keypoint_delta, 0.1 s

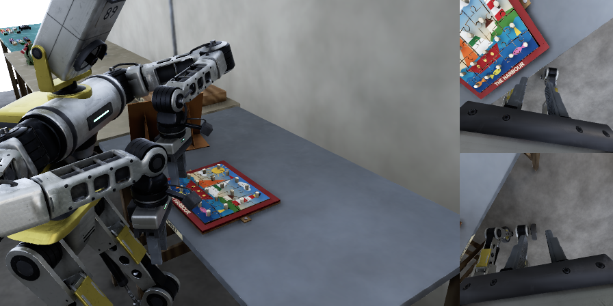R -164 550 689, 0 100 0, -10 0 -99, 34. L -152 536 962, 2 100 0, -30 1 -95, 34. Base. Camera 1486, -2 44 90, 100 4 0

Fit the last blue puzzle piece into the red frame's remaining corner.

R500500500 L497495497493500502496500501 B500500500
